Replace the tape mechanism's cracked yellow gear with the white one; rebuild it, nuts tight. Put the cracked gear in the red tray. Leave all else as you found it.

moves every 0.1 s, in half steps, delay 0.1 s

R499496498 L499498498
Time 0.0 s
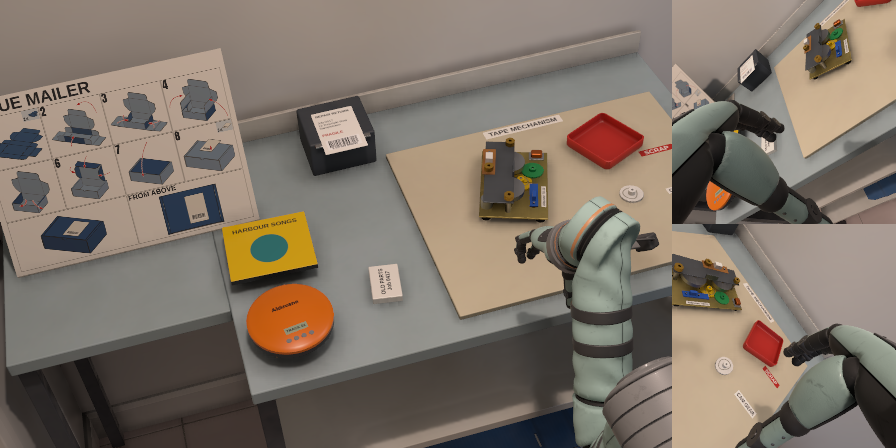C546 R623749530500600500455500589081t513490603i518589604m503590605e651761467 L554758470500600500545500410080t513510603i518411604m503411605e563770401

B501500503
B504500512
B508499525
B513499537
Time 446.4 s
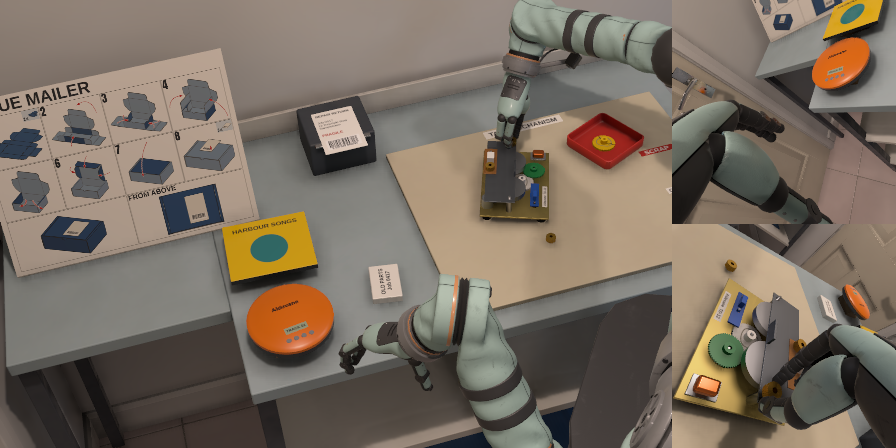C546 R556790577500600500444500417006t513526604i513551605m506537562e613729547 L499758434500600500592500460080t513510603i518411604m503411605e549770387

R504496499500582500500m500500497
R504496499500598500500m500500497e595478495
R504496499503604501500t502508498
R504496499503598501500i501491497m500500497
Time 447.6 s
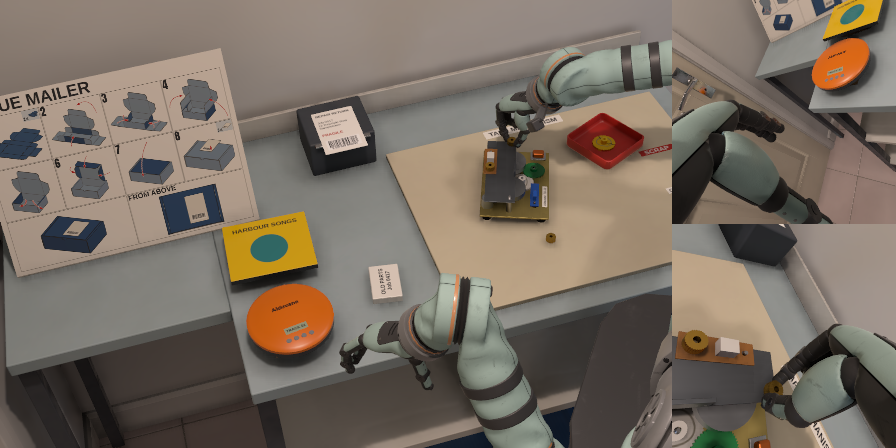C546 R557790577500600499442501581003t513529603i513552605m506537554e642727542 L499758434500600500592500460080t513510603i518411604m503411605e549770387

R500496500504602499500
R500496500504590499500t501506498
R501496497502574499500
R501496497501552497500
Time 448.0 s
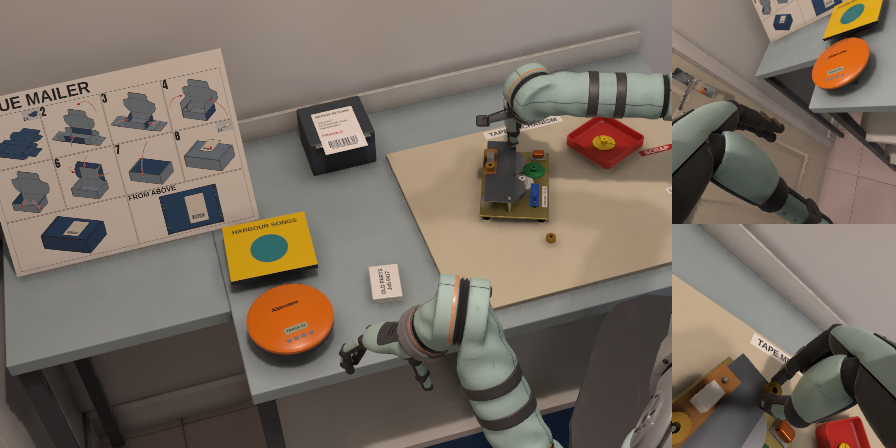C546 R557790577499600500508500600004t513527604i514550605m506538553e630742537 L499758434500600500592500460080t513510603i518411604m503411605e549770387

R501496497501534497500t501509498i501490497
R501496497502518499500
R501496497
hold
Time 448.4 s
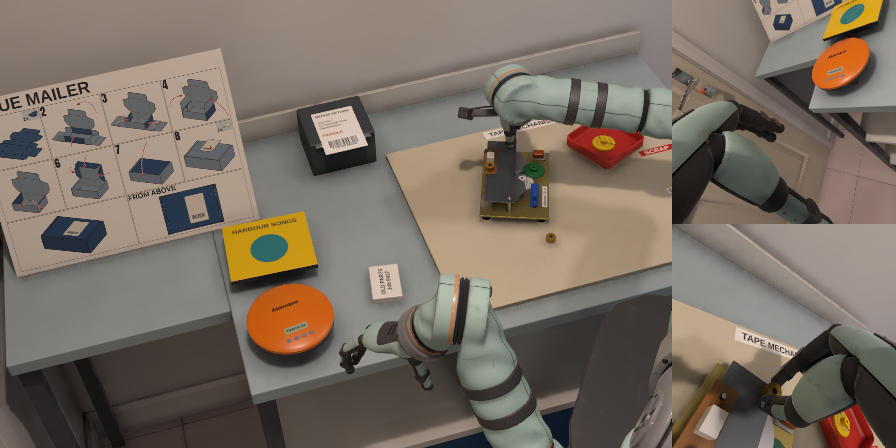C546 R557790578500600500530500595004t513527604i514550605m506538552e622748534 L499758434500600500592500460080t513510603i518411604m503411605e549770387

hold
R501496497500496500500t501505499i500495499
R501496497500490500500t500499500i500499500
R501496496500472500500i500501500
R501496496500452500500t500498500i500501500
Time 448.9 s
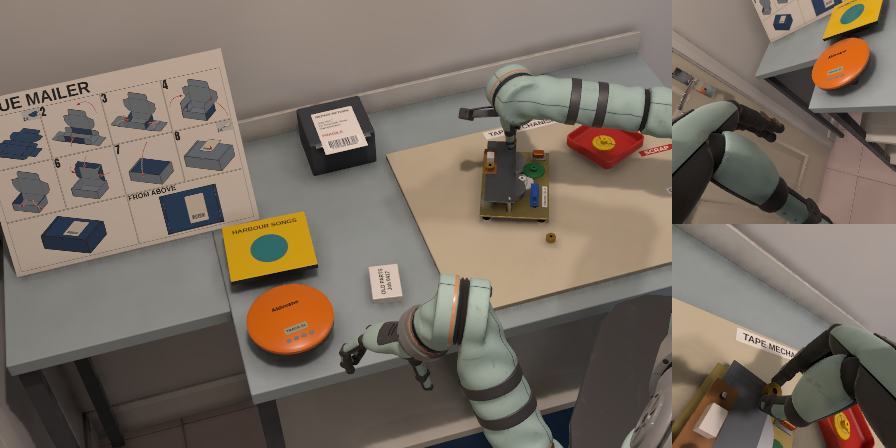C546 R556790578500600500527500596005t513527604i513550606m506538552e623748534 L499758434500600500592500460080t513510603i518411604m503411605e549770387

R503496495500428500500t500498500i500502500
R503496497498406501500t500497500i500502500
R503496497498398501500i500502499
R503496495498396501500e551416525
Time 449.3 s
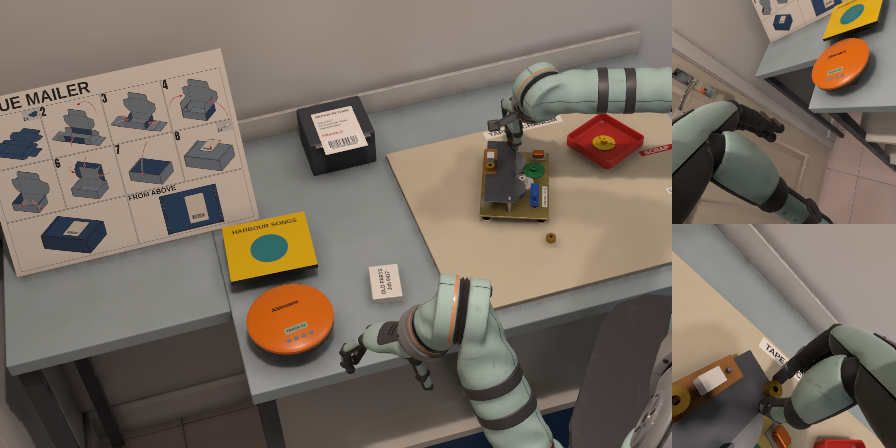C546 R557790577501600500475500597009t513524604i513554606m506538552e635738539 L499758434500600500592500460080t513510603i518411604m503411605e549770387

R501496496498394501500
R501496497498396501500
R503494501499408503500i501499500
R502492506499422503500i501499500
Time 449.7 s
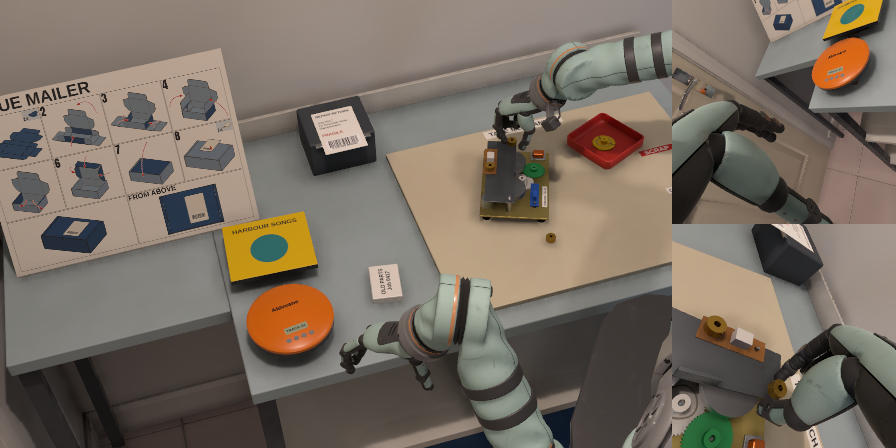C546 R557791576502600500413502550011t513523604i513556605m506538552e642720545 L499758434500600500592500460080t513510603i518411604m503411605e549770387

R499494504501422502500
R500494500499408503500i500499500
R499494498498398501500
R498496494498394501500
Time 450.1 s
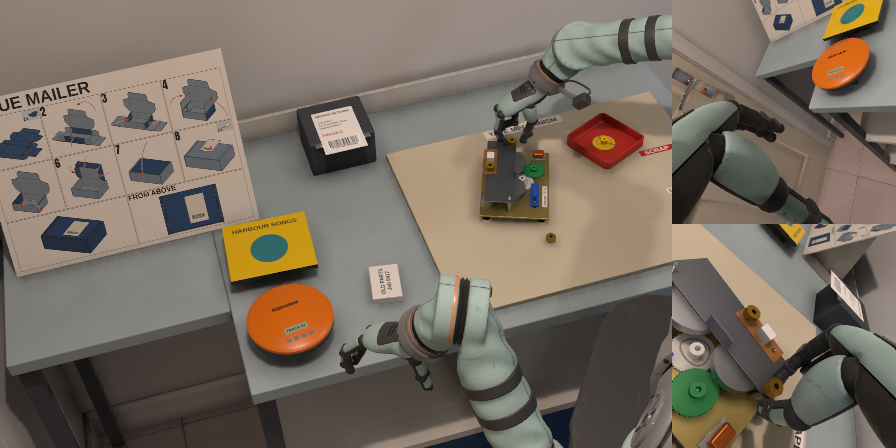C546 R557790578501600500401501489011t513523604i514556605m506538552e637722546 L499758434500600500592500460080t513510603i518411604m503411605e549770387

R498496494500402500500i500499500
R498494494500416500500i500501500m500500502
R499494496500434500500i499501500m500499505
R501496496501454497500
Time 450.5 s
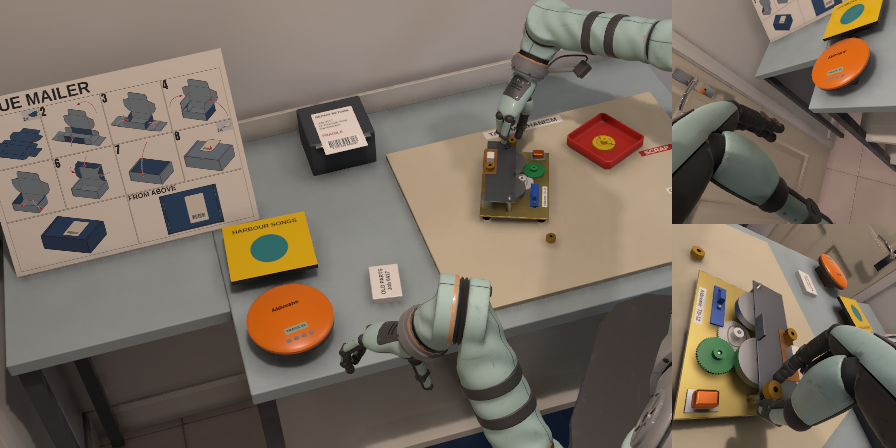C546 R557790577499600500433499425011t513523604i514555605m506538553e619728547 L499758434500600500592500460080t513510603i518411604m503411605e549770387

R503496495501472497500m499500505
R503496497501486497500m499500502
Rm500500502
Rm500500502
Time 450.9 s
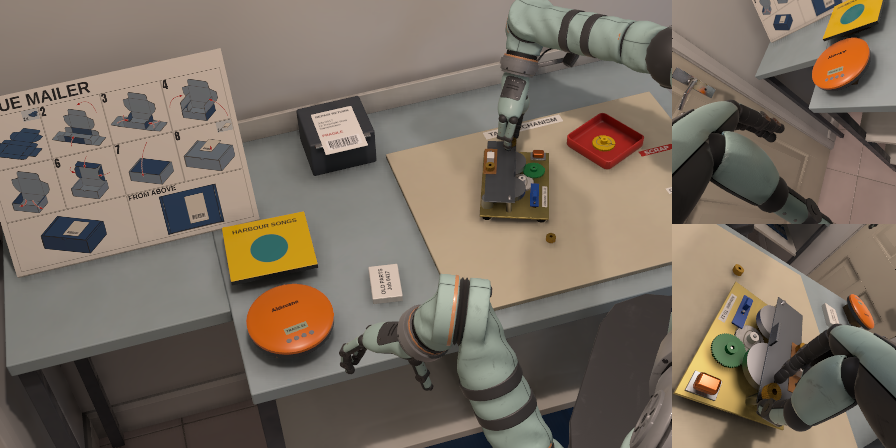C546 R556790577500600500454500411011t513523604i513556605m505537558e610728547 L499758434500600500592500460080t513510603i518411604m503411605e549770387

hold
Rt500504500i500496500m500500503
Rt500505500
R501496497501502502500i500495500
R501496497501504502500t499500500i501495500
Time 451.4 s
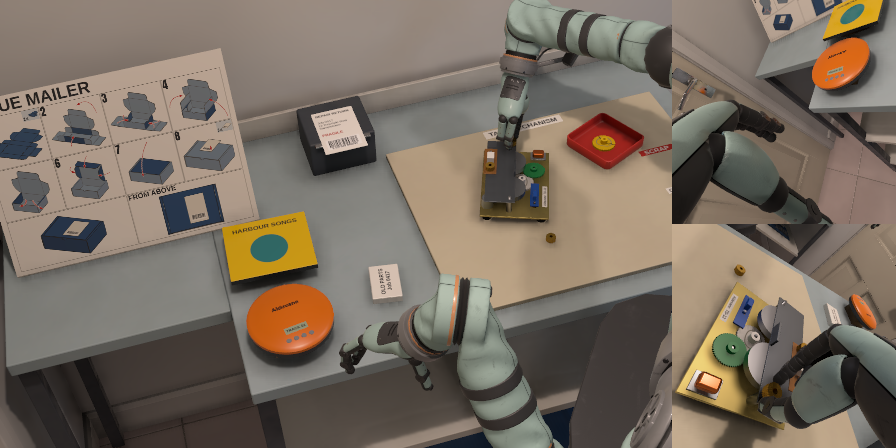C546 R556790577500600500454500411007t513525605i513553605m505537562e610728547 L499758434500600500592500460080t513510603i518411604m503411605e549770387

R501496497500504500500t500499500i501495500
R501496497500506500500t500503499i500498499
R501496497500514500500t501508498i501494498m500500499
R502496499500534500500t501509498i501493497m500500497
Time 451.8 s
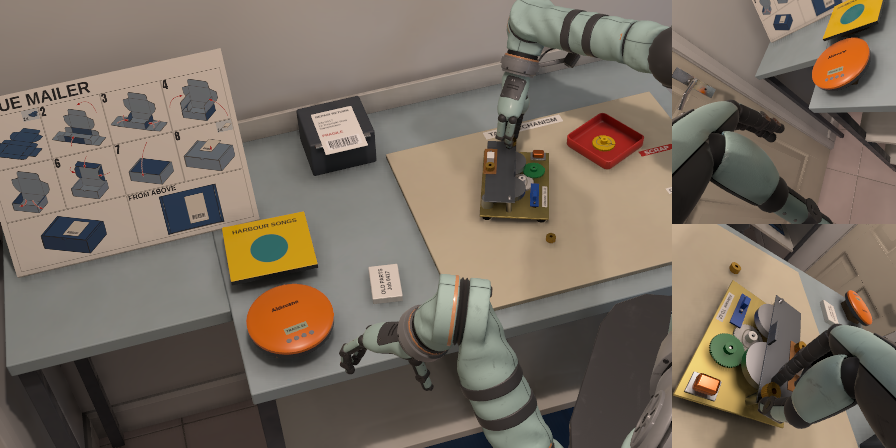C546 R556790577500600500449500414006t513525604i513551606m505537562e611728547 L499758434500600500592500460080t513510603i518411604m503411605e549770387

R502496499500558500500
R504496499502582499500t501506499m500500497
R504496499502598499500t501506498m500500497
R504496499501606502500t500507498i501491497e589464495
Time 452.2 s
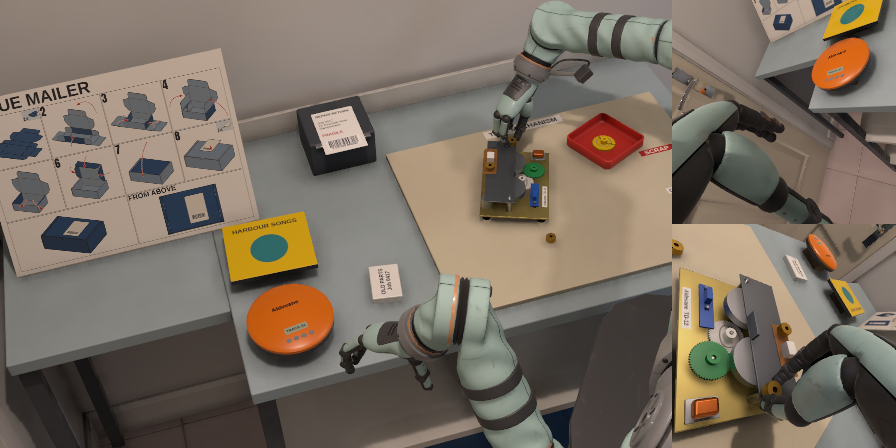C546 R556790577502600500414502449004t513527604i513551605m505537559e625728546 L499758434500600500592500460080t513510603i518411604m503411605e549770387

R504496499501602502500t501508498i502489497m500500497
R503496497501590502500t501509497i502488496
R503498497501578502500m500500498e519448506
R502498493501576502500m500500498e517496494
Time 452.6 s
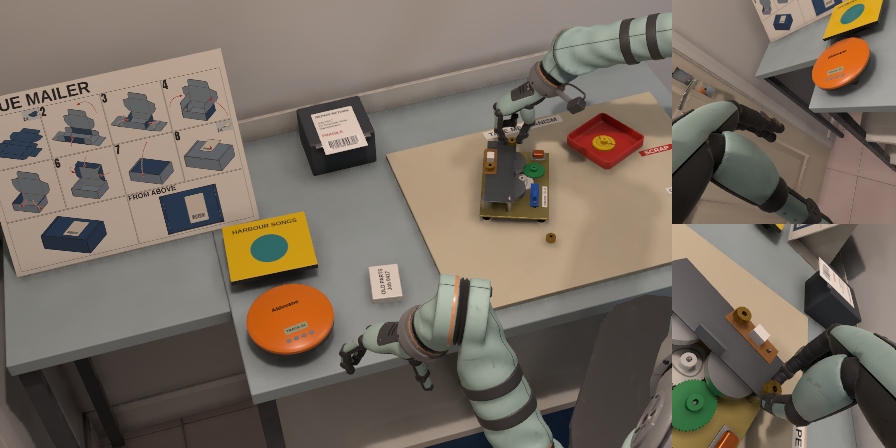C546 R557790578502600500402502518003t513529604i514551605m506537556e639717546 L499758434500600500592500460080t513510603i518411604m503411605e549770387

R501498491501580502500i501489496m500500498e522552478
R503496495503586501500t502508498e512576473
R502496499502596499500
R500496500502604499500
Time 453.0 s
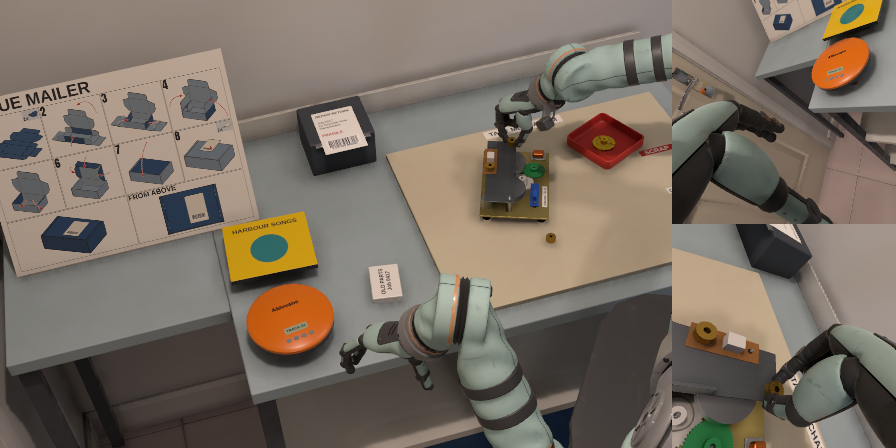C546 R557790577501600499430501572003t512529604i513552605m506537554e642724543 L499758434500600500592500460080t513510603i518411604m503411605e549770387

R499496498504606499500
R499496498504604499500
R500496500502592499500
R502496499502576499500
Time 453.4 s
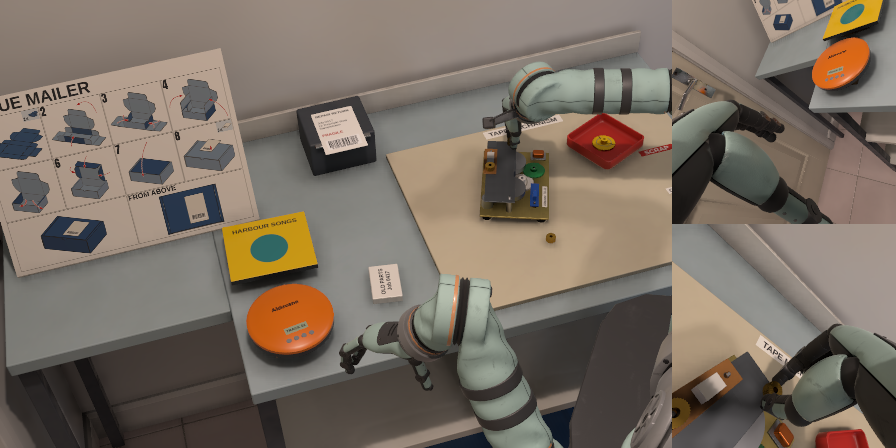C546 R556790577500600499501501600003t512528604i513551605m506537553e632740538 L499758434500600500592500460080t513510603i518411604m503411605e549770387

R501496497501554497500
R501496497501534497500
R501496497502518499500i501492498m500501499
Rt502507498i501493498
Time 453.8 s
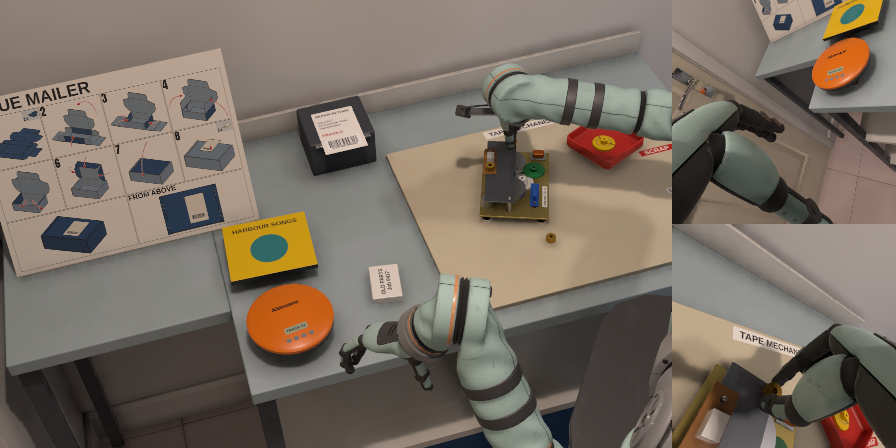C546 R556790578500600500536500593004t512527604i513550605m506537553e621749534 L499758434500600500592500460080t513510603i518411604m503411605e549770387

Rt501504499i500496499m500501500
Rm500500502
Rt501503499i501497499
R501496497500496500500t500501500i500499500m500499500
R501496497500490500500t501500500i500501500m500500499
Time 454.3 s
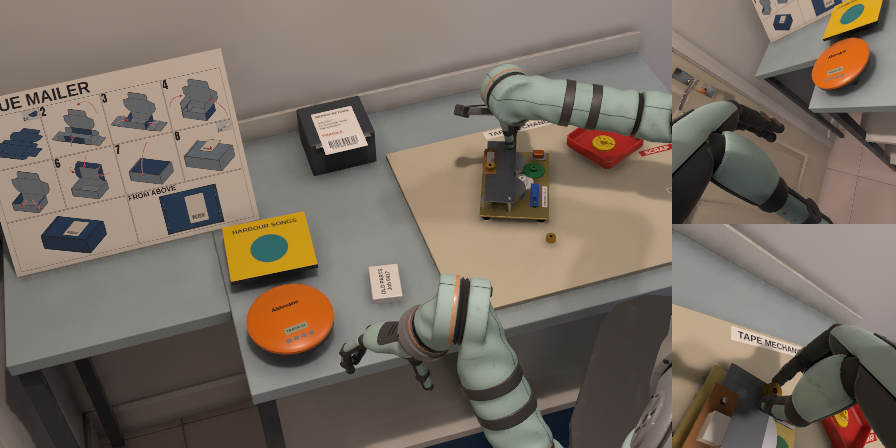C546 R557790578500600500537500593005t512527604i513551605m506538554e620750533 L499758434500600500592500460080t513510603i518411604m503411605e549770387

R501496497500472500500t500499500
R501496497500450500500t500498500i500502500
R501496496500424500500t500497500i500502500
R503496495500404500500t500497500i500503500
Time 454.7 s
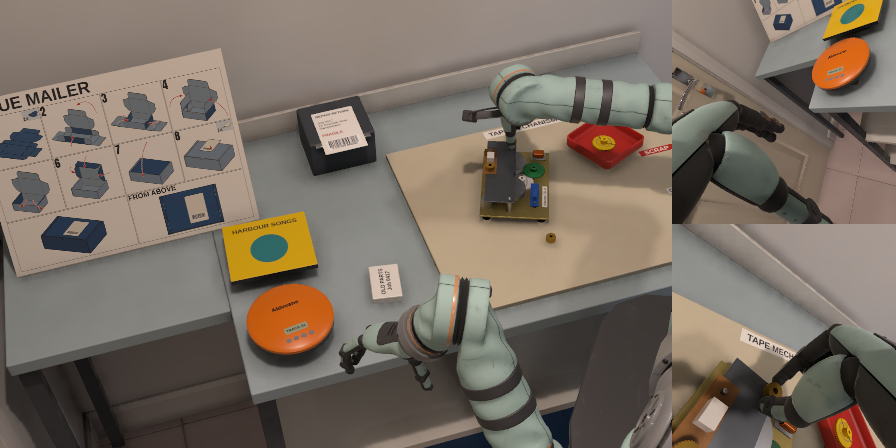C546 R556790577500600500516500599007t512525605i513552605m506538553e626746536 L499758434500600500592500460080t513510603i518411604m503411605e549770387

R503494497500394500500m500500501
R503494497498394501500i500502500m500499502e557414525
R501496496498394501500m500499504
R501496496499396503500m500499505
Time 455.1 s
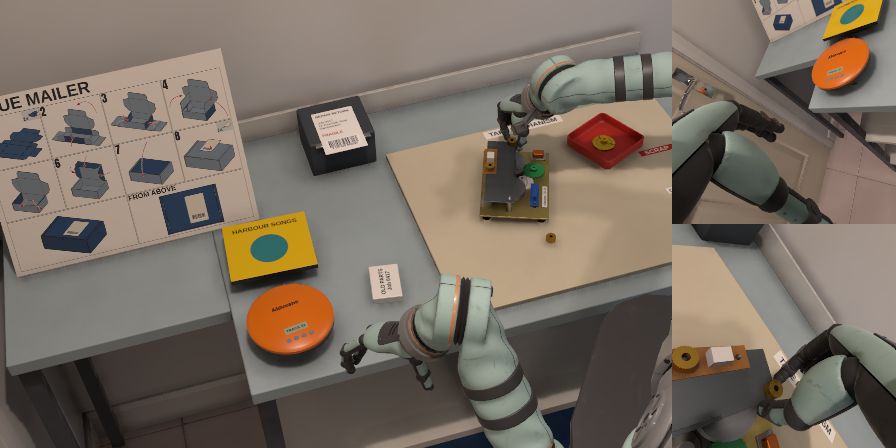C546 R557790577502600500444501583011t512523605i513555605m506537554e640730541 L499758434500600500592500460080t513510603i518411604m503411605e549770387

R502496499499408503500
R502494506499420503500
R502494506500424500500
R501494502500412500500m500500502
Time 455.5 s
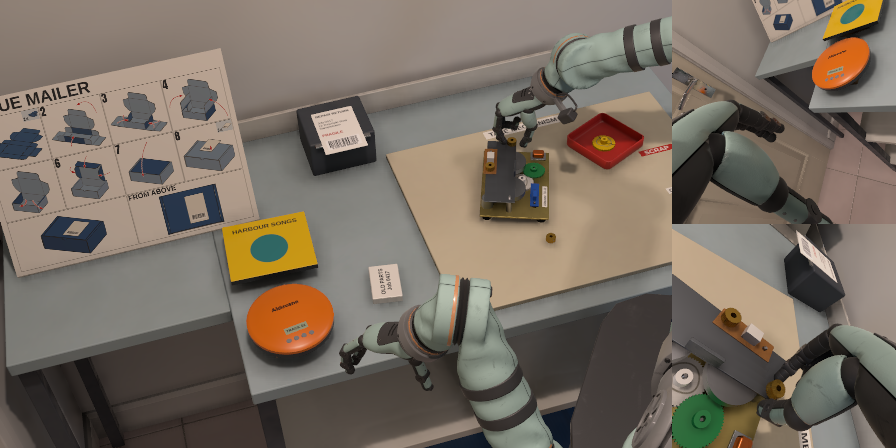C546 R557791577501600500404501527011t512523605i513556605m506536559e640716546 L499758434500600500592500460080t513510603i518411604m503411605e549770386

R499494498498398501500
R497494497497392503500
R496496495499396503500m499500502
R498496494500410500500
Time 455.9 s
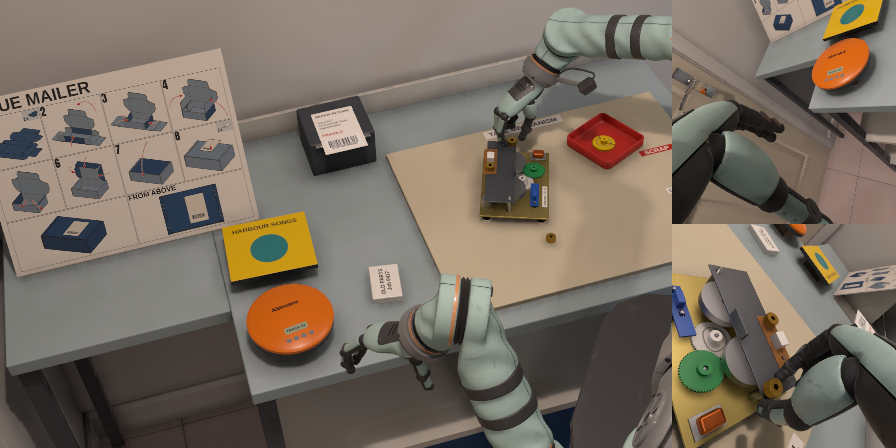C546 R557790578500600500410500456011t512522605i513556605m506536560e630726546 L499758434500600500592500460080t513510603i518411604m503411605e549770386

R498494494501428497500
R501494496501448497500
R503494497501468497500
R503496497501484497500
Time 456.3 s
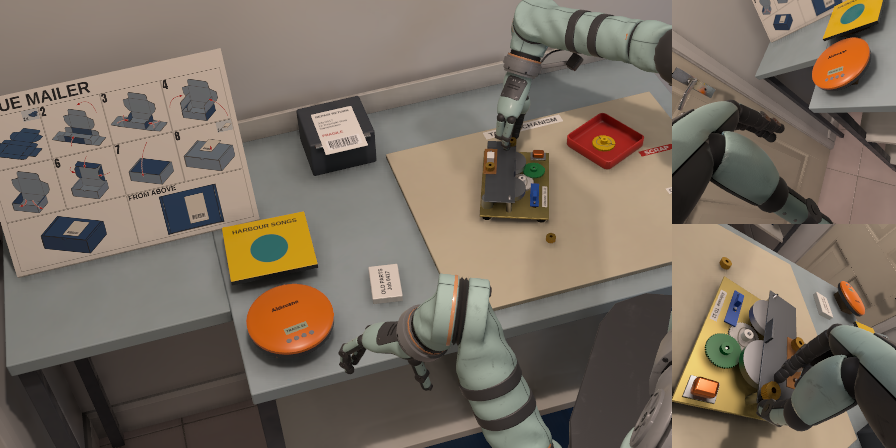C546 R556790577499600500448499415011t512522605i513556605m505536562e613728547 L499758434500600500592500460080t513510603i518411604m503411605e549770386

hold
hold
Rt500501500
Rt500505500i500495500
R501496497500502500500
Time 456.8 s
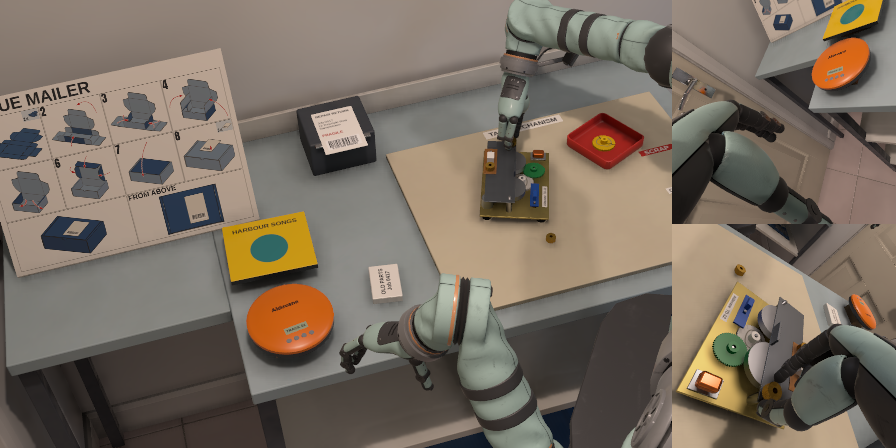C546 R556790577500600500454500411011t512523605i513556605m505536562e610728547 L499758434500600500592500460080t513510603i518411604m503411605e549770386

Rt500505500i500494500
R501496497500504500500t500501500i500494500
R501496497500506500500t500502499i500497499
R501496497502510499500t501507498i501494498m500500499
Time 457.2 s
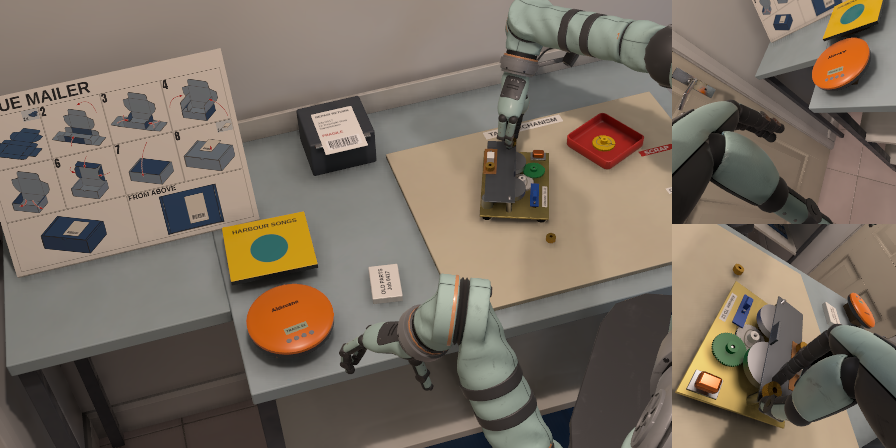C546 R556790577500600500452500412005t512526605i513552606m505536562e610728547 L499758434500600500592500460080t513510603i518411604m503411605e549770386

R501498497503528501500t502511497i502490496m501500497
R502498499501550502500t502512496i502489496
R504496499500576500500m500500497
R506496498500596500500m500500497
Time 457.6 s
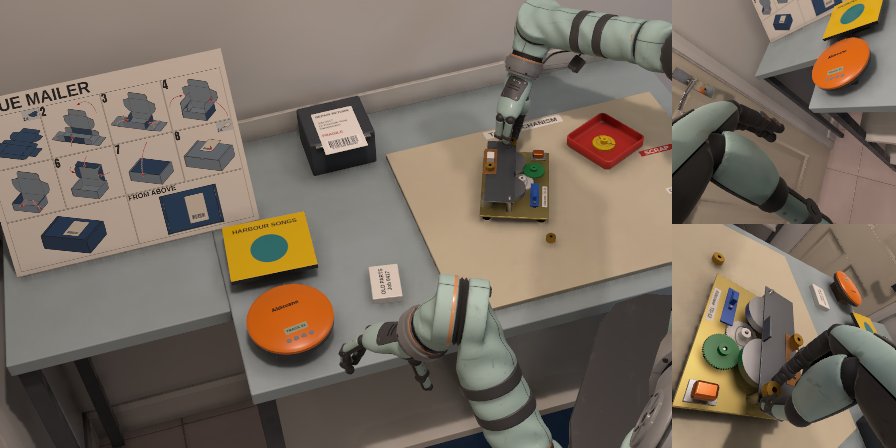C546 R556790578500600500435501424004t512527604i514551605m506536560e618728547 L499758434500600500592500460080t513510603i518411604m503411605e549770387

R506496498501604502500i501489496
R504496499501604502500t502510497m500500497e577452497
R503496497501594502500
R503496495501582502500
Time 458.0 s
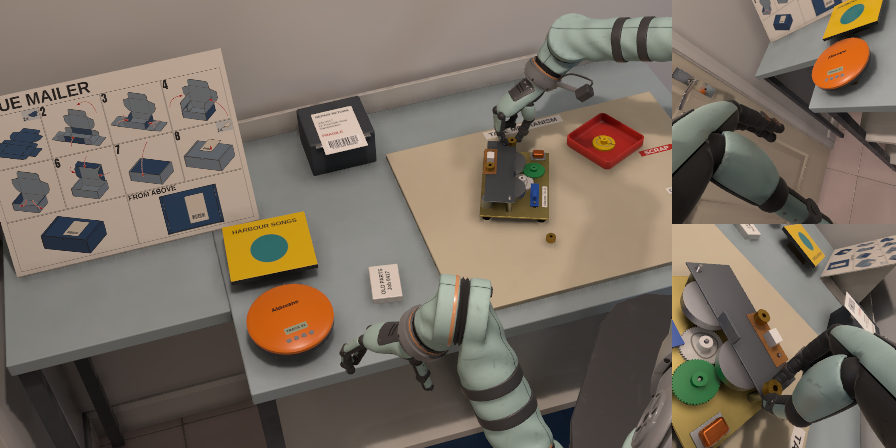C546 R557790578501600500401501490003t512529604i513551605m506537557e637722546 L499758434500600500592500460080t513510603i518411604m503411605e549770387

R502496493501576502500t502509498m500500498e515476501
R499498492501578502500e521540482
R500496494501584502500e516572473
R503494497503594501500m500501499
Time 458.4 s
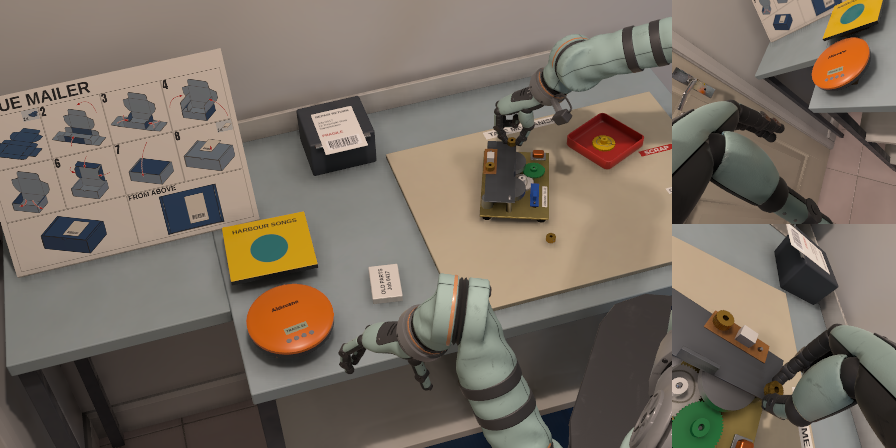C546 R556791577501600499412501548003t511529604i513551605m505537554e642718545 L499758434500600500592500460080t513510603i518411604m503411605e549770387

R501496497502602499500
R499496498502606499500
R499496498502606499500
R500496500502596499500
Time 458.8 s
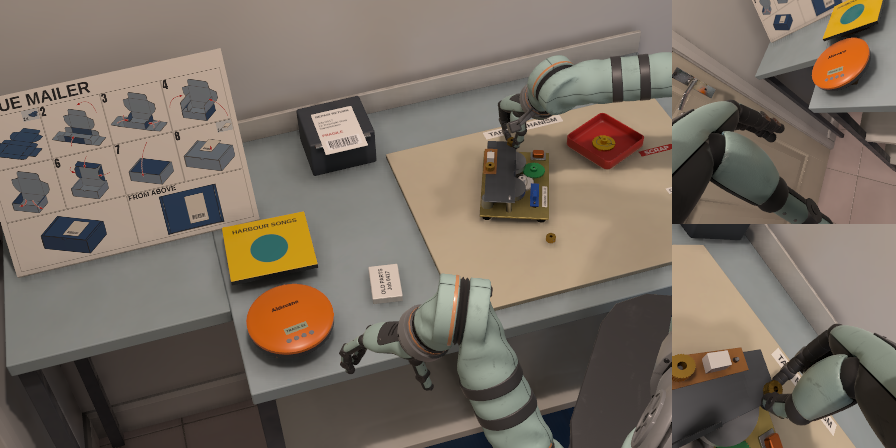C546 R557790577500600499467501595003t512529604i513551605m506537553e637735540 L499758434500600500592500460080t513510603i518411604m503411605e549770387

R500496500504580499500
R501496497504560499500
R501496497502540499500
R501496497499522498500
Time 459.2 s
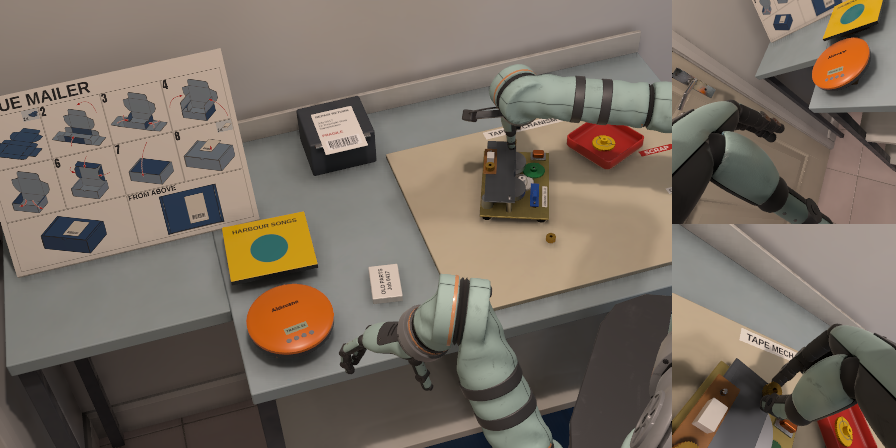C546 R557790578500600500527500596004t512528605i513550605m506538553e623747535 L499758434500600500592500460080t513510603i518411604m503411605e549770387

hold
R501496497502502499500
hold
Ri501491497m500500499
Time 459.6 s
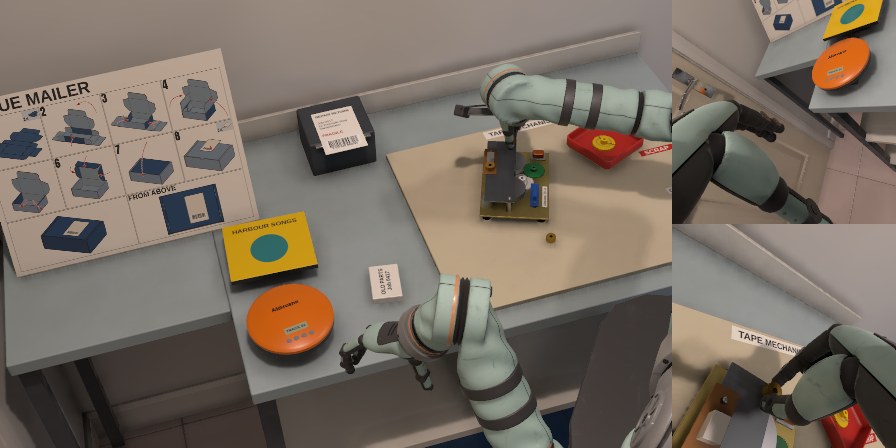C546 R557790578500600500537500593004t512528605i513550605m506538553e620749533 L499758434500600500592500460080t513510603i518411604m503411605e549770387

R501496497500498500500t501505499i501496499
R499494498500494500500t500499500i500501500m500500501
R501494497500478500500m500500501
R501496497500458500500t500498500i499501500
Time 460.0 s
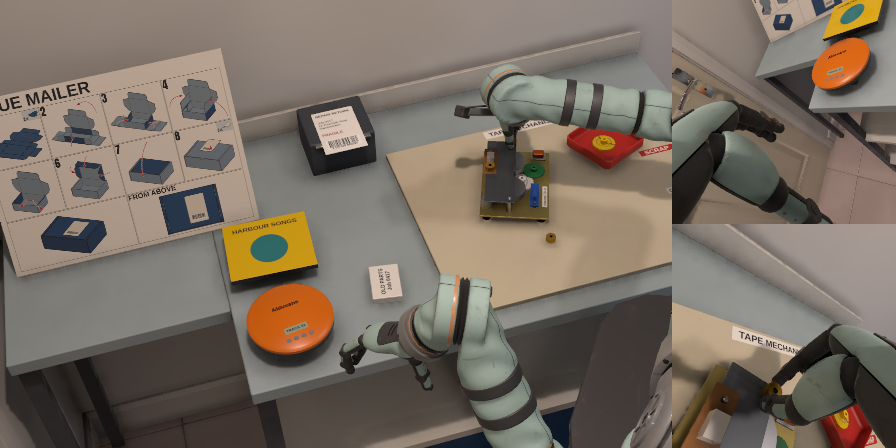C546 R556790577500600500535500594005t512527605i513551605m506537553e620749534 L499758434500600500592500460080t513510603i518411604m503411605e549770387

R501496496500432500500t500498500i500502500
R503496495500408500500t500496500i500504500
R503496495498396501500
R503496497498394501500m500500501
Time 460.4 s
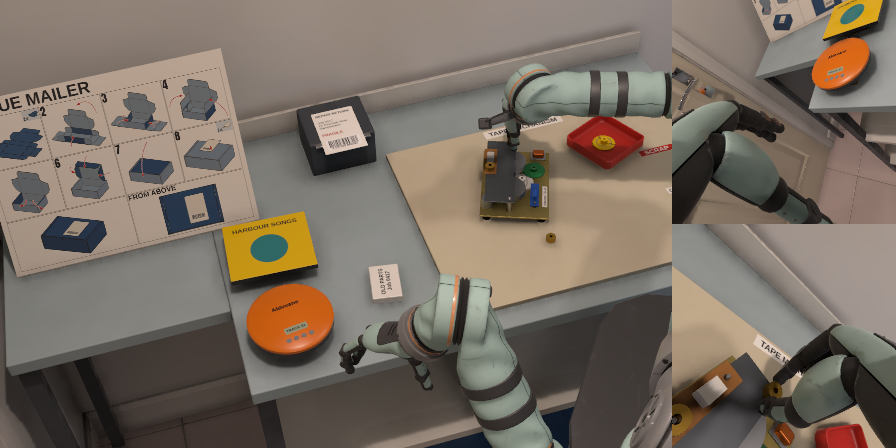C546 R556790577501600500487500599009t512524605i513554605m506538553e633740539 L499758434500600500592500460080t513510603i518411604m503411605e549770387

R501496497498394501500t501499500m500499504
R501496496498396501500m500500505
R501496497499404503500m500500503e494410532
R503494503499416503500m500500502
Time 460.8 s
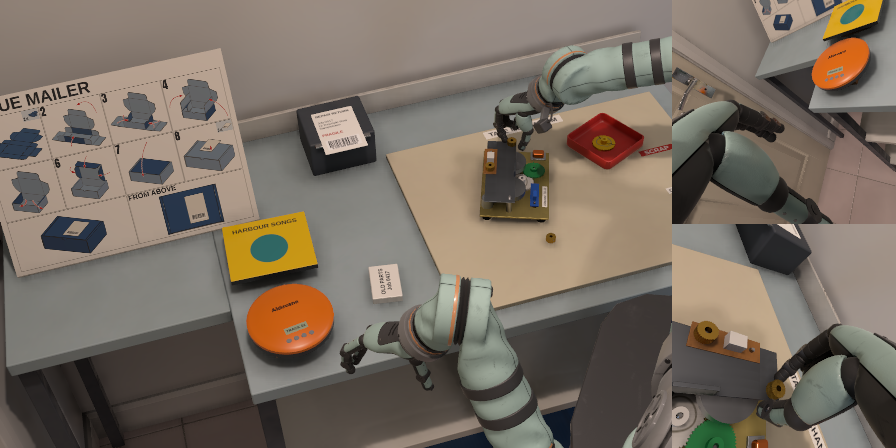C546 R557791576502600500420502560012t512522605i513556605m506537557e642723544 L499758434500600500592500460080t513510603i518411604m503411605e549770387

R504494507499424503500m500500502e487500504
R501494504498416501500e480552492
R499494498498402501500m500500502
R497494497499394503500m500500502
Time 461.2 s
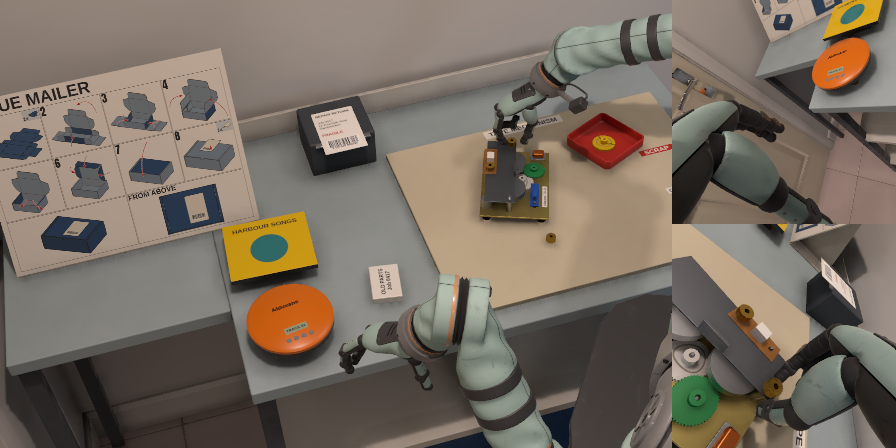C546 R557790578502600500400502500012t513522605i513556605m506537559e638720546 L499758434500600500592500460080t513510603i518411604m503411605e549770387

R496496495501394502500
R496496495500406500500m500500502
R499494496500422500500
R501494496501442497500
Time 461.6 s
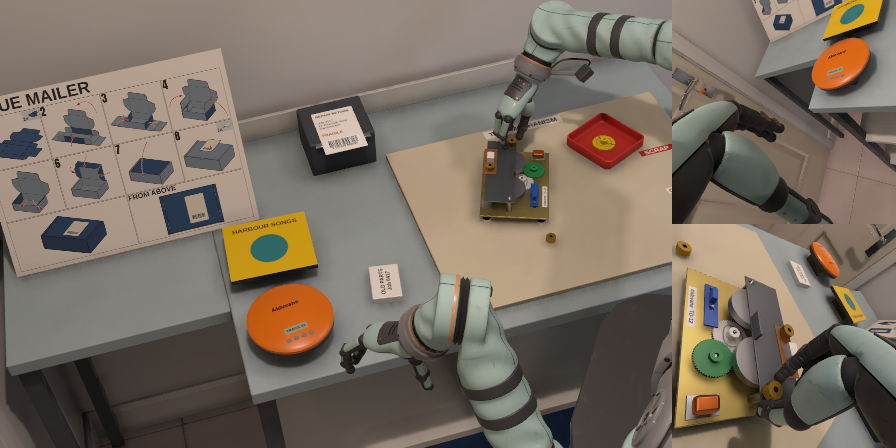C546 R556790578500600500428499431012t513522605i513556605m506537561e621728546 L499758434500600500592500460080t513510603i518411604m503411605e549770386

R501496496501460497500
R501496497501480497500
R503496497501494497500
hold
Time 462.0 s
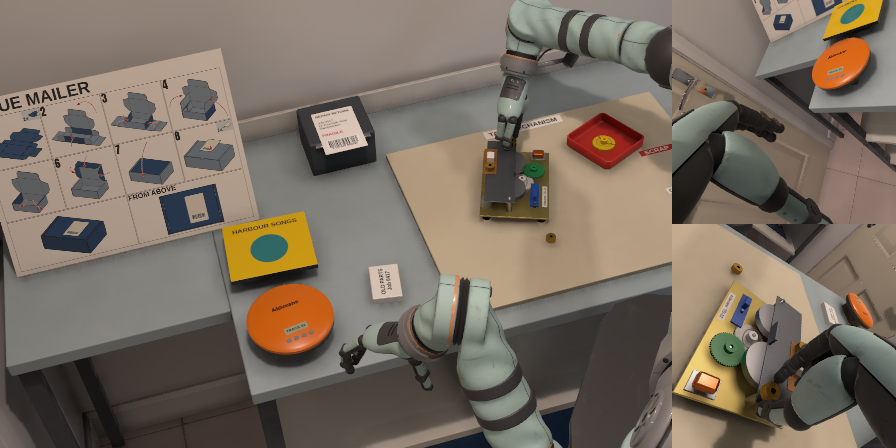C546 R556790577500600500453500412012t513522605i513556605m506537562e610728546 L499758434500600500592500460080t513510603i518411604m503411605e549770387

hold
Rt500503500i500499500
Rt500506500i500495500
R501496497500502500500t500506500
R502496499501504502500t500506500i500495500
